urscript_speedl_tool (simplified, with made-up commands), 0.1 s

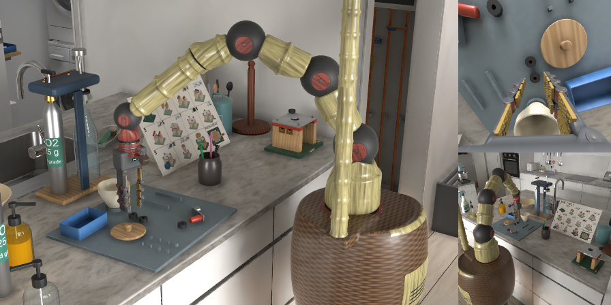R -295 926 1949, 0 100 0, -74 0 -67, 41. Base. Camera 990, 0 36 93, 100 0 0

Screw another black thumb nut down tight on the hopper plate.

speedl(in_tool([0.000, 0.002, 0.091, 0.00, 0.00, 0.00]), a=5)
rq_move(176)
set_base([0.000, 0.000, 0.00])
